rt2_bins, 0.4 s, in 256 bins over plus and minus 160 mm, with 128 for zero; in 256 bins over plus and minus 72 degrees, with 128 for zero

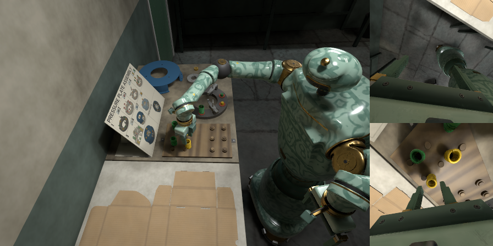R 605 -103 75, 0 0 -100, -61 -79 0, 43. L 284 378 220, 0 0 -100, 0 -100 0, 110. Base. Camera 633 543 925, -3 -66 -75, -99 14 -8

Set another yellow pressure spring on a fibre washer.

0 128 128 125 128 128 128 155 128 128 128 128 128 128 0 128 128 128
